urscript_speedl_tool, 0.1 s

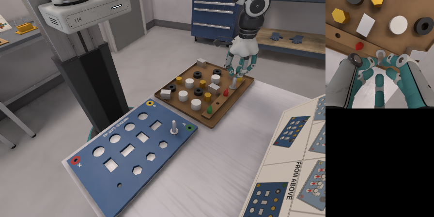R 276 412 596, -1 100 0, 95 1 31, 25, tips 0 -21 146, 20 -6 146, 12 17 147, -12 16 146, -20 -7 146. Camera 513, -6 71 70, 100 8 0

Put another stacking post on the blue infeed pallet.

speedl(in_tool([0.003, 0.002, 0.008, 0.00, 0.00, 0.00]), a=5)
rq_move(214)
set_thumb([0.000, 0.000, 0.000])
set_index([0.000, 0.000, 0.000])
set_middle([0.000, 0.000, 0.000])
set_ring([0.000, 0.000, 0.000])
set_little([0.000, 0.000, 0.000])
